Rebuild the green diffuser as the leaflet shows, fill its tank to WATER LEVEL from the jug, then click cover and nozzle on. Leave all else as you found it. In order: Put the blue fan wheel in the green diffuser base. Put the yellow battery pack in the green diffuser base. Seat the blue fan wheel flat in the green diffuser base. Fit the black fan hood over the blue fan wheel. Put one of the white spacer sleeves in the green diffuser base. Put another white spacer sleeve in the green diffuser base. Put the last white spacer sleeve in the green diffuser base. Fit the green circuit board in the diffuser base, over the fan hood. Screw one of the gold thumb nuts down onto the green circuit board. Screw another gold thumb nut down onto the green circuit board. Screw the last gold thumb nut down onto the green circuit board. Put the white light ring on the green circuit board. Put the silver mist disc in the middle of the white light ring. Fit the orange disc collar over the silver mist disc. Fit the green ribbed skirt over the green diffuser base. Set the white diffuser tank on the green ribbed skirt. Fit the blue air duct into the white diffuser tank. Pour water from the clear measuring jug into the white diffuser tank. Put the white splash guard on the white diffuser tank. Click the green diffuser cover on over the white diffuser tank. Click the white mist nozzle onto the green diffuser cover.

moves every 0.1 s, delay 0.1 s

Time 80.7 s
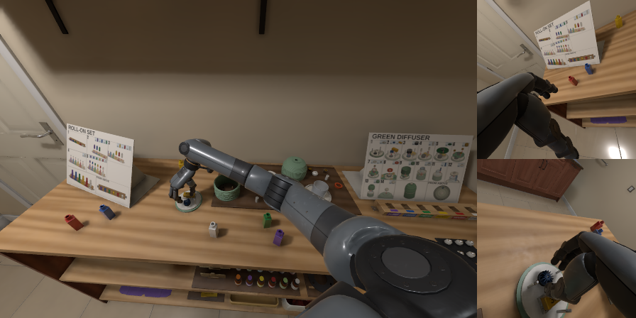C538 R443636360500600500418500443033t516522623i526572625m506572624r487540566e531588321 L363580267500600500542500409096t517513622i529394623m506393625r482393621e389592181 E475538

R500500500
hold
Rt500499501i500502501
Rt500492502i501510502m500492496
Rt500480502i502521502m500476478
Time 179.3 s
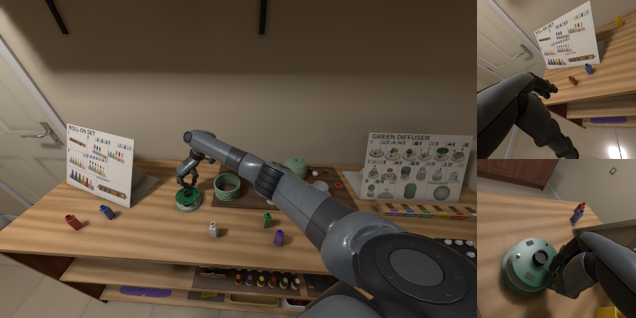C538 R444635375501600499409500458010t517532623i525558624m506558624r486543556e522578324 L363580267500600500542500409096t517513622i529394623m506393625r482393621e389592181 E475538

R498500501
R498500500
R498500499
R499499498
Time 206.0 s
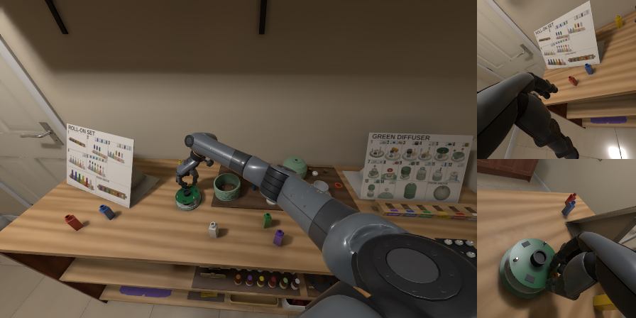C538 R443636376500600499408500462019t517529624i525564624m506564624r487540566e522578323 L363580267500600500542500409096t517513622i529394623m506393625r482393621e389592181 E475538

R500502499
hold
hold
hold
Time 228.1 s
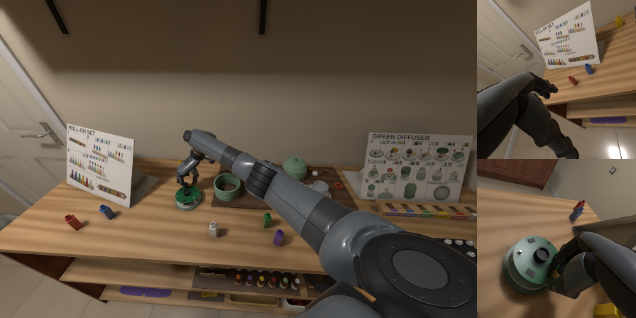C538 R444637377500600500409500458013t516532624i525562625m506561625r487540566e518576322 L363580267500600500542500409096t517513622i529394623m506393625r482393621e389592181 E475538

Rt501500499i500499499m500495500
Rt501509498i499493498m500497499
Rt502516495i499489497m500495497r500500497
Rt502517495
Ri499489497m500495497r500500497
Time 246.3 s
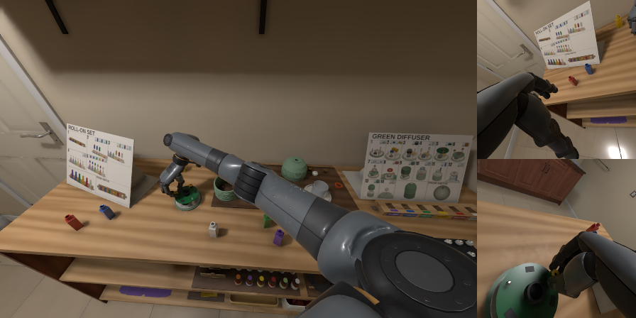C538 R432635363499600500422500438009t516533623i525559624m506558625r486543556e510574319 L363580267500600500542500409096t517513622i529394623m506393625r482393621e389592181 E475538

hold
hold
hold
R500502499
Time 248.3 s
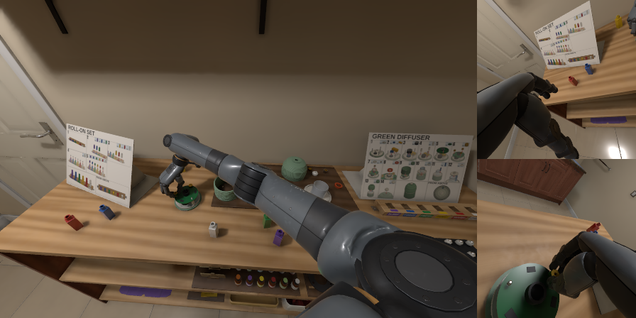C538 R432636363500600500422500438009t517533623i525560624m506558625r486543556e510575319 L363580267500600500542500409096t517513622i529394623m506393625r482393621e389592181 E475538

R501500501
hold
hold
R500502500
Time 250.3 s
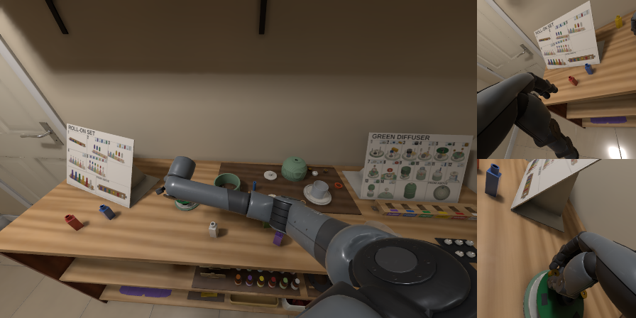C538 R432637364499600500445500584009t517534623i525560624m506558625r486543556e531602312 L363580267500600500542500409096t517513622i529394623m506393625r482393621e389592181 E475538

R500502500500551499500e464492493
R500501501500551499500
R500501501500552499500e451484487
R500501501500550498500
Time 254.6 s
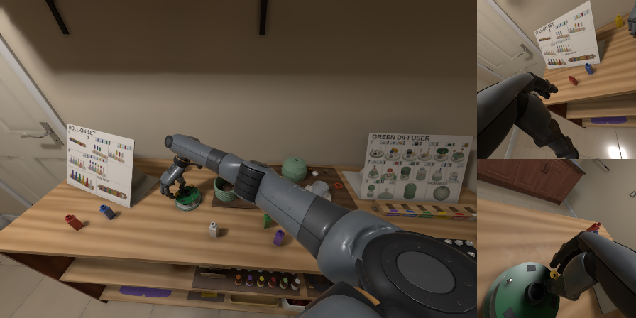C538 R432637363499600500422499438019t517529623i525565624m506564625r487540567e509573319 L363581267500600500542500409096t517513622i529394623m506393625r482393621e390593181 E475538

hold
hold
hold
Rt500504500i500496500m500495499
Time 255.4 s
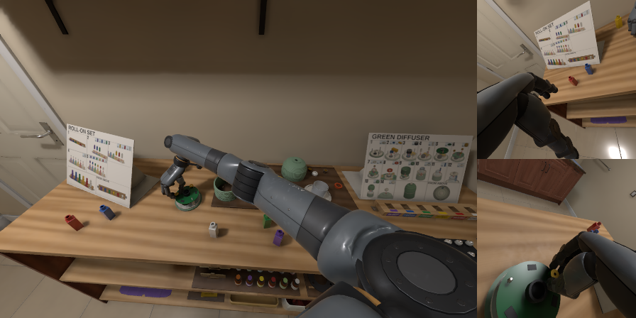C538 R432637364499600500422499438013t517531624i525561625m506559625r487540567e509573319 L363580267500600500542500409096t517513622i529394623m506393625r482393621e389593181 E475538

Rt500502500i500499500m500499500
R501500500t501509498i500498499m500499499r500500499
Rt501511498i500496499m500499499r500500497
R500500500500503500500t501508498i500497499
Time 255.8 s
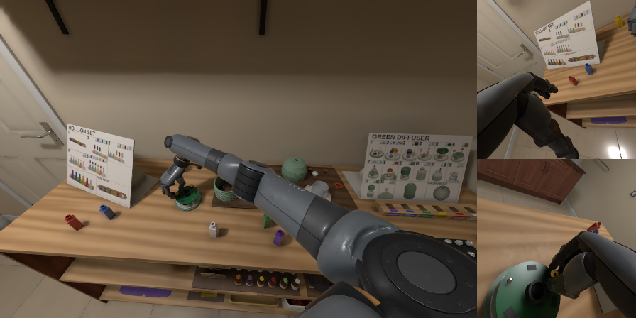C538 R432637364499600500422500438011t517532624i525560625m506558624r487540566e509573319 L363580267500600500542500409096t517513622i529394623m506393625r482393621e390593181 E475538

R500500500500512499500t501507498i500496499m500497499r500500497
R500500500500519499500t501509497m500496498r500500497
R500500500500522500500r500500497
R500500500500523501500t501509497i500495498r500500497
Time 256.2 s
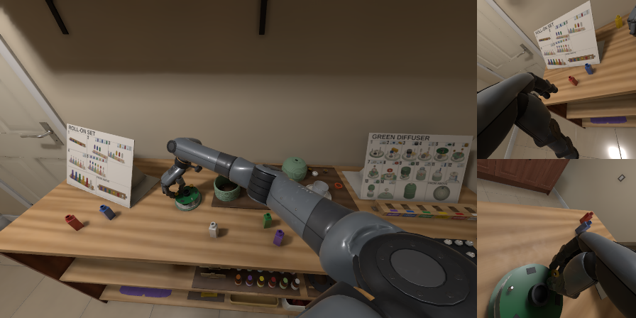C538 R432637364500600500409500459010t516533623i525560625m506558624r487540561e522581322 L363580267500600500542500409096t517513622i529394623m506393625r482393621e390593181 E475538

R500501499500530500500r500500497
R500501499500540500500t502511497i500494498m500495498e534524497
R500500499500546500500t502512497r500501498
R500500500500549500500t503512497
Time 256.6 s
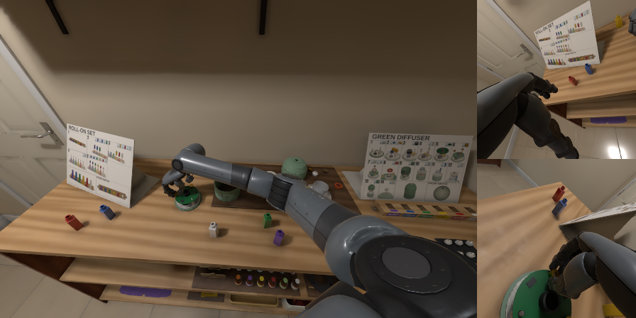C538 R432637364500600500401500515009t516533623i525560624m506558624r487540558e536590321 L363580267500600500542500409096t517513622i529394623m506393625r482393621e390593181 E475538

R499501500500550500500r500501499
R499501500501550500500r500501499
R499501500501550500500
R499501501501551499500
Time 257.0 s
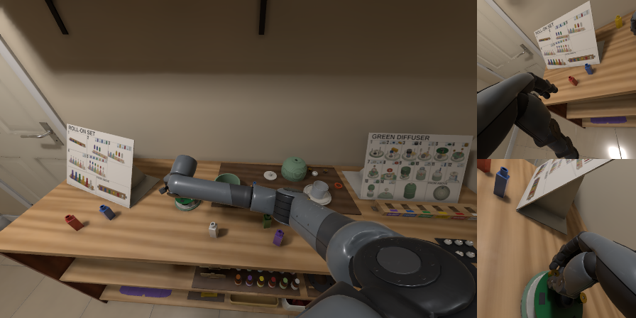C538 R432637364499600499438500579009t516533623i525560624m506558624r487542557e533598315 L363580267500600500542500409096t517513622i529394623m506393625r482393621e389593181 E475538

R499501501500551499500
R499501502500552499500e457496487
R500500502500552498500
R501500502501551498500
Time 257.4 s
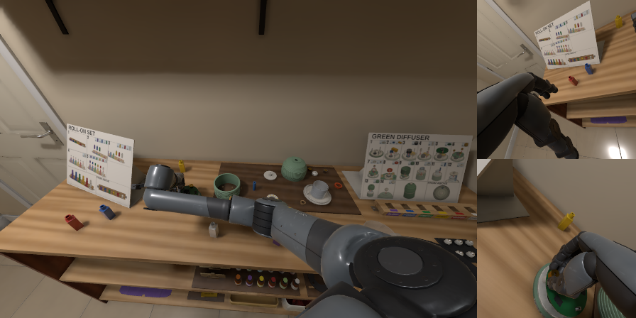C538 R431637364498600499502501600009t516533623i525560624m506558624r487542557e521599311 L363580268500600500542500409096t517513622i529394623m506393625r482393621e389592181 E475538

R501500500501539498500
R501500499500519498500
R502500499500506499500
R502500499
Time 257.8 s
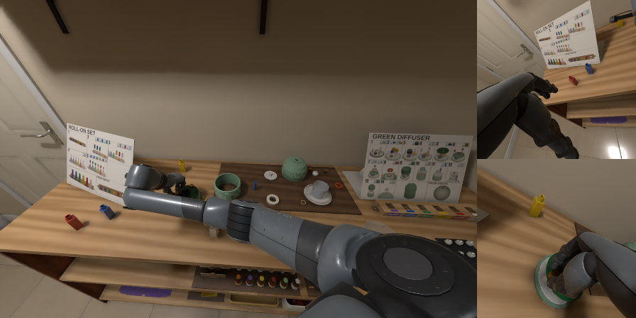C538 R432637364499600500546500589009t517533623i525560624m506558624r487542557e504592305 L363580267500600500542500409096t517513622i529394623m506393625r482393621e390592181 E475538

hold
hold
Rt501506498i500497499m500497499
Rt500499500i500499500m500499500
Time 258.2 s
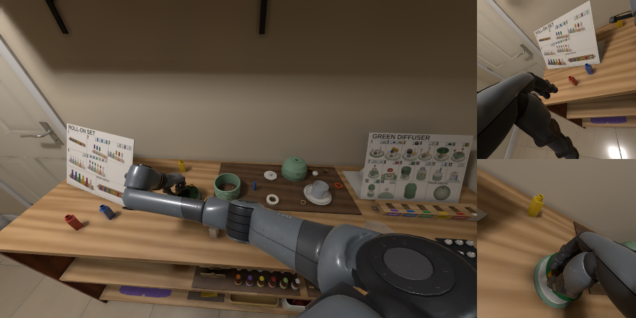C538 R432637364499600500546500589009t517533623i525560624m506558624r487542557e504592305 L363580267500600500542500409096t517513622i529394623m506393625r482393621e390592181 E475538

Ri500501500m500501500
Rt500499500i500502500m500502500
Rt500498500i500503500m500503500
Rt500497500i500503500m500503500
Rt500498500m500503500
Ri500501500m500503500
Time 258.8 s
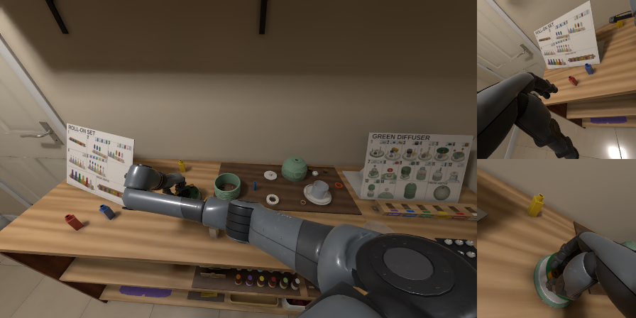C538 R432637364500600500546500589017t516529623i525564625m506561624r487542557e504592305 L363580267500600500542500409096t517513622i529394623m506393625r482393621e389592181 E475538

Ri500499500m500503500
Ri500499500
R501498500500488500500m500503501
R500497500500468500500e536514515
R501497500499454500500m500502501r500499503
R501497499499449501500i500501500m500501500r500499505
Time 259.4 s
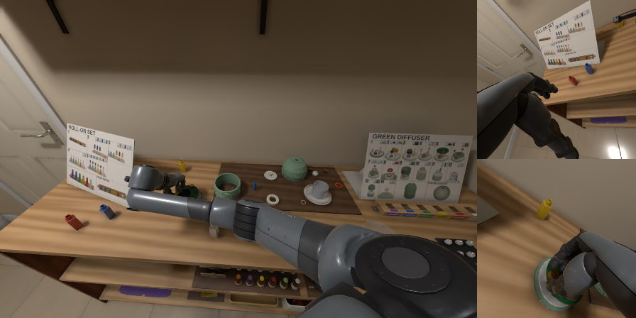C538 R432636364500600501525499597018t516529623i525563625m506564624r487542557e512596308 L363580267500600500542500409096t517513622i529394623m506393625r482393621e390592181 E475538

R501497498500449501500r500498506
R500498498500449501500r500499506e542497517
R500499499499448501500
R501499500499449501500
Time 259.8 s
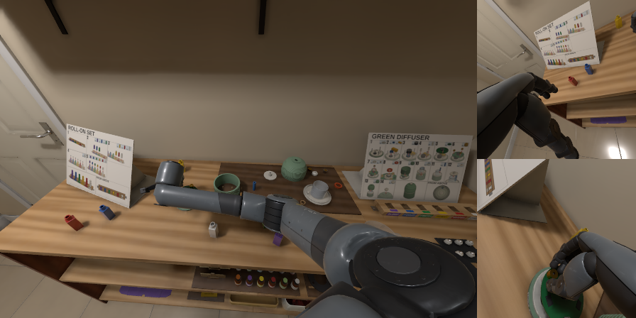C538 R432636364500600501450500587019t516529623i525564625m506565624r487540563e531598315 L363580267500600500542500409096t517513622i529394623m506393625r482393621e389593181 E475538

R501499501499450501500r500500501
R500498501499450501500
R500498501499451501500
R500498501499452501500
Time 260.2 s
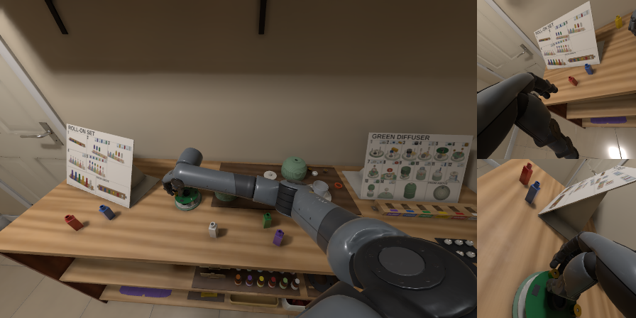C538 R432636363501600500404501527019t516529623i525564625m506565624r487540566e537590321 L363580267500600500542500409096t517513622i529394623m506393625r482393621e389592181 E475538

R499498501499456501500t500499500
R499498501499466501500
R499500500499474501500
R500500500500477501500
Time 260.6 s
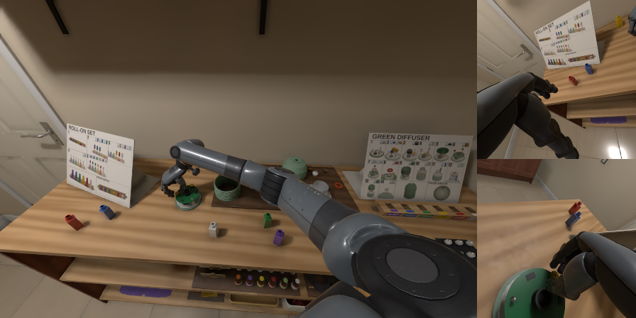C538 R433636364500600501406500465019t517530623i525564625m506565624r487540566e526582323 L363580267500600500542500409096t517513622i529394623m506393625r482393621e390592181 E475538

R500500500500478500500
R500502500500485500500
R500503499
R501502500r500500501
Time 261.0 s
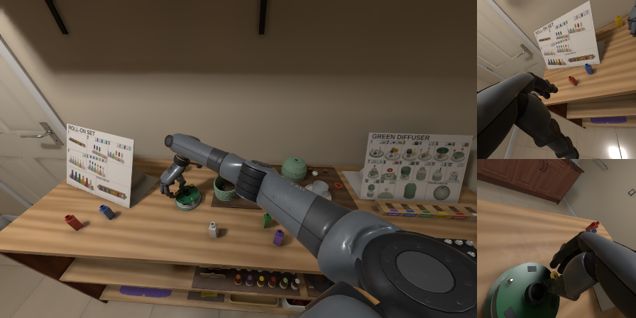C538 R433637364499600500422499438019t517529623i525564625m506565624r487540566e509573319 L363580267500600500542500409096t517513622i529394623m506393625r482393621e390592181 E475538

hold
hold
hold
R499500502
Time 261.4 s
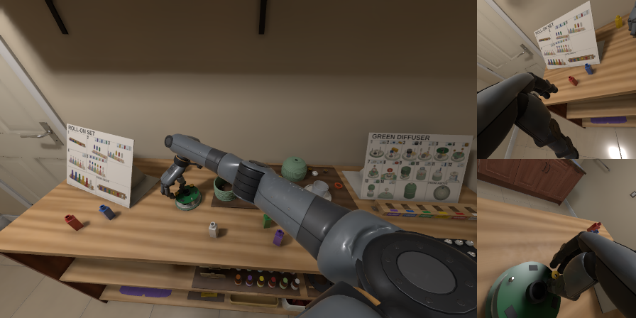C538 R432637364499600500422499438019t517529623i525564625m506565624r487540567e509573319 L363580267500600500542500409096t517513622i529394623m506393625r482393621e389592181 E475538

R499500503
Re482488493
hold
hold
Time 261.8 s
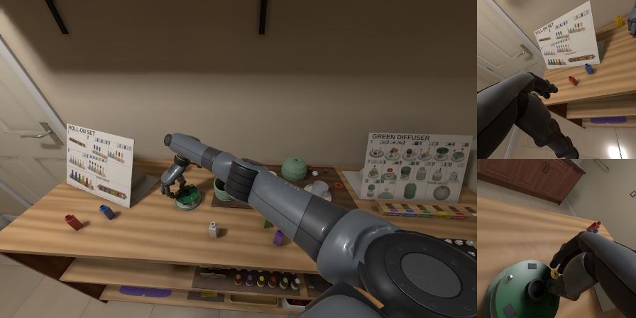C538 R432637365499600500422499438019t517529623i525564625m506565624r487540567e503569316 L363580267500600500542500409096t517513622i529394623m506393625r482393621e390592181 E475538

hold
Rt500502500i500498500m500497500
Rt500504500i500495500m500495500
hold
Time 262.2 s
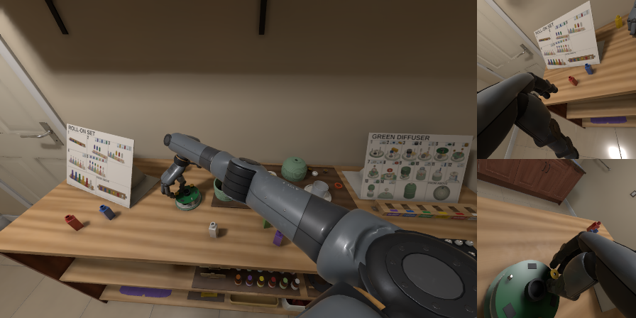C538 R432637365499600500422500438016t517530623i525562625m506562625r487540567e503569316 L363580267500600500542500409096t517513622i529394623m506393625r482393621e390593181 E475538

Rt500504500i500495500m500495500
Rt500499500i500500499m500495500
Ri500501500m500495500
Rt500503499i500497499m500499499
Rt501509498i499494499m500498498r500501498
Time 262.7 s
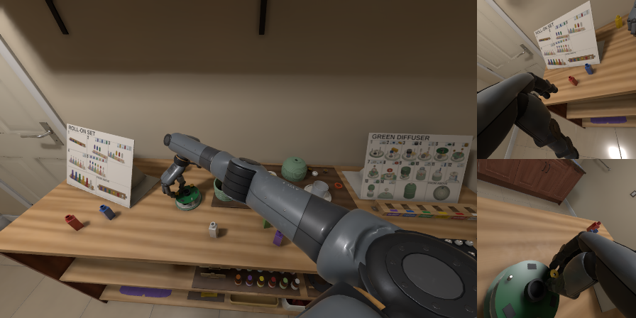C538 R432637365499600500422500438012t517530624i525561625m506557625r487540567e503569316 L363580267500600500542500409096t517513622i529394623m506393625r482393621e390593181 E475538

R500500501500501500500m500498498r500500497e504503502
R500500502500506500500t501509498m500497499e524514512
R500500501500510500500t501509498i500494498m500497499r500500497
R502501499500512500500t501510498i499493498r500500497
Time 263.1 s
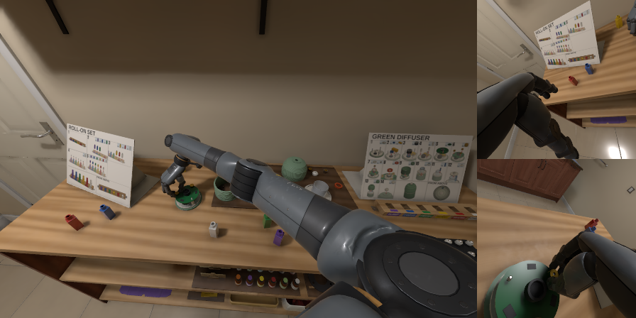C538 R432637365500600500417500444010t517532623i525560625m506557624r487540564e512574320 L363580267500600500542500409096t517513622i529394623m506393625r482393621e390593181 E475538

R501501499500513500500t501511497i499492498m500496498r500500497
R501500499500513500500r500500497
R501501499500513500500t503512496i499492497m500495497r500500497
R501501500500512500500
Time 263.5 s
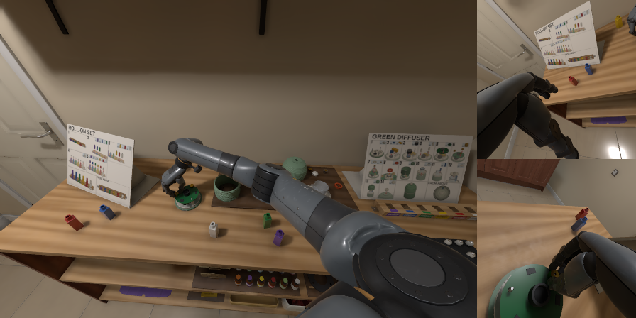C538 R432637365500600501408500462009t515533623i525559625m506557624r487540560e523580323 L363580267500600500542500409096t517513622i529394623m506393625r482393621e390593181 E475538

R501501500500514500500m500495498r500501498
R501501500500526500500
R501501500500538499500
R501501499500543500500r500501499
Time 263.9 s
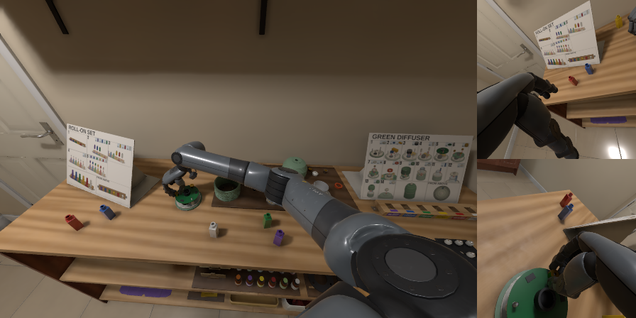C538 R432637365501600500400501500009t516533623i525560625m506557624r487541558e534584324 L363580267500600500542500409096t517513622i529394623m506393625r482393621e390593181 E475538

R500501499500544501500
R500501499500545500500
R499501499500548500500
R499501499501551500500
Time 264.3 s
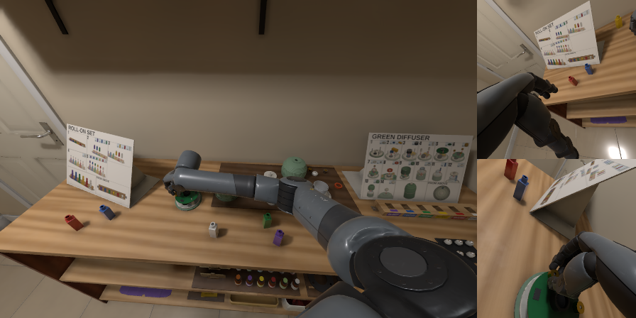C538 R432637364499600499423500564009t516533623i525559625m506557624r487542557e537592320 L363580267500600500542500409096t517513622i529394623m506393625r482393621e389593181 E475538

R499501499501551499500e472512487
R499501500500551499500
R499501500501551499500
R499501500501552499500
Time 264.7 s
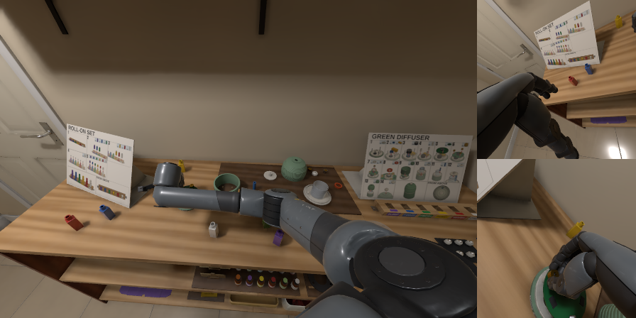C538 R432637364498600500490500600009t516533623i525559624m506557624r487542557e523596314 L363580267500600500542500409096t517513622i529394623m506393625r482393621e389592181 E475538

R499500500500552499500e445486481
R499500500500542498500
R500500499500521498500
R500500499
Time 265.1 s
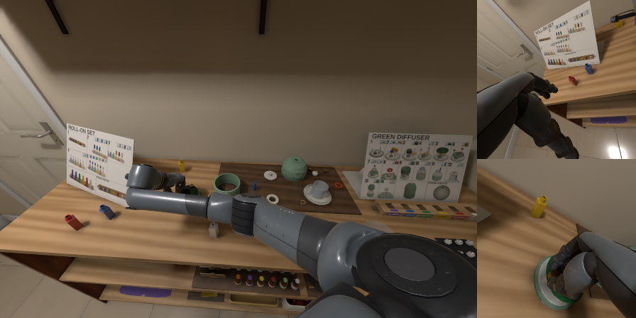C538 R432637364499600500546500589009t516533623i525559624m506557624r487542557e506590307 L363580267500600500542500409096t517513622i529394623m506393625r482393621e390592181 E475538

hold
hold
Rt502507498i500496499m500498499
Rt500501500i500499500m500499500
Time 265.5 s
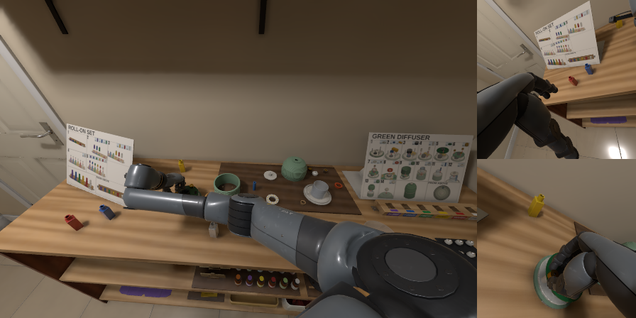C538 R431637364499600500546500589009t516533623i525559624m506557624r487542557e505590307 L363580267500600500542500409096t517513622i529394623m506393625r482393621e389592181 E475538

Rt500499500i500501500m500501500
Rt500498500i500501500m500502500
Rt500498500i500502500m500502500
Rt500498500i500502500m500503500
Ri500502500m500503500
Rm500503500
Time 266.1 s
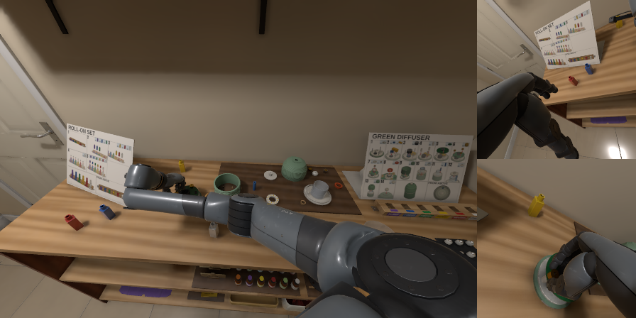C538 R431637364500600500546500589015t516530623i525563625m506560624r487542557e505590307 L363580267500600500542500409096t517513622i529394623m506393625r482393621e389592181 E475538

hold
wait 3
R500498501500491500500
R500497501500470501500
R501497500500455501500i500501500m500502501r500499503
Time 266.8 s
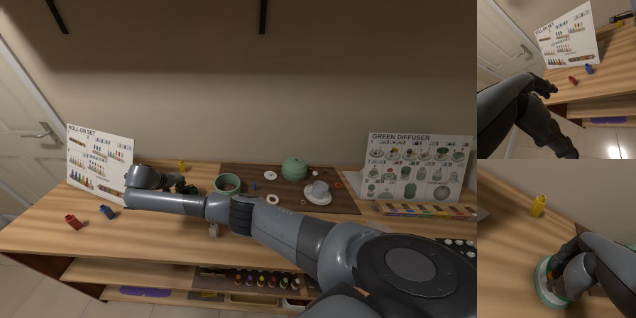C538 R431636365500600500535500594017t516529623i525563625m506562624r487542557e512593310 L363580267500600500542500409096t517513622i529394623m506393625r482393621e390592181 E475538

R502497499500450500500t501500500r500499505e551508520
R502498499500449500500r500499505
R501499499499449501500m500501500r500499506
R500499499499449501500e534490515
